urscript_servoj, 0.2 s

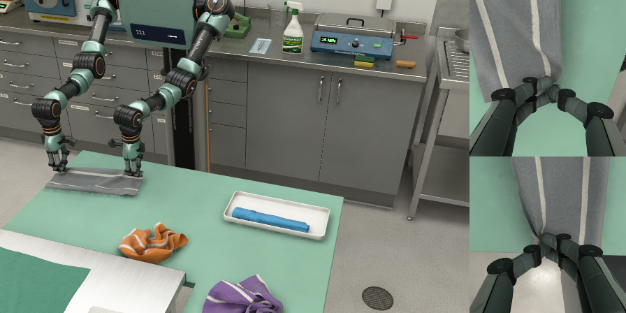R joints 48 -8 44 -3 -93 0, 639 -151 886, -3 3 -100, 100 10 -2, 0, tips 0 -5 144, 12 0 145, -12 3 147. L joints 39 -14 59 -7 -104 13, 581 108 888, -11 -4 -99, -99 -9 11, 0, tips 0 9 144, 12 -3 146, -12 -2 144. Torso joints 780. Base. Camera 1821 868 1884, -80 -26 -55, -31 95 1
servoj([0.8415, -0.1392, 0.7623, -0.0578, -1.6286, 0.0061]) # right
rq_move(255) # right
set_thumb([0.000, -0.005, 0.144]) # right
set_index([0.012, 0.000, 0.145]) # right
set_middle([-0.012, 0.003, 0.147]) # right
servoj([0.6794, -0.2363, 1.0247, -0.1262, -1.8131, 0.2279]) # left
rq_move(255) # left
set_thumb([0.000, 0.009, 0.144]) # left
set_index([0.012, -0.003, 0.146]) # left
set_middle([-0.012, -0.002, 0.144]) # left
set_torso([0.780])
set_base([0.000, 0.000, 0.0000])

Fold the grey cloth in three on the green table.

servoj([0.8812, -0.1400, 0.7096, -0.0574, -1.6524, 0.0123]) # right
set_thumb([0.000, 0.019, 0.129]) # right
set_index([0.012, -0.015, 0.136]) # right
set_middle([-0.012, -0.018, 0.135]) # right
servoj([0.7197, -0.2255, 0.9735, -0.0984, -1.8363, 0.2353]) # left
rq_move(254) # left
set_thumb([0.000, -0.012, 0.132]) # left
set_index([0.012, 0.015, 0.136]) # left
set_middle([-0.012, 0.011, 0.137]) # left
